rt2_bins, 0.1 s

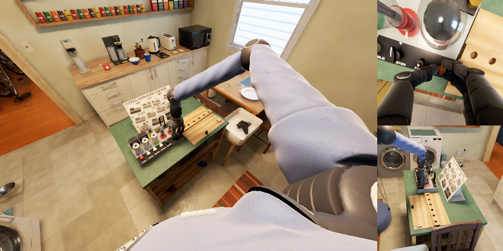R 746 -114 926, 1 -1 -100, 62 -78 1, 7, tips 0 -16 176, 15 12 177, -15 16 177. Base. Head -17 49. Camera 149 -12 1721, 62 -20 -76, -29 -96 1

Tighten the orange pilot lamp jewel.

0 128 128 128 128 128 90 255 128 128 128 128 128 128 128 128 128 128 128 128 128 128
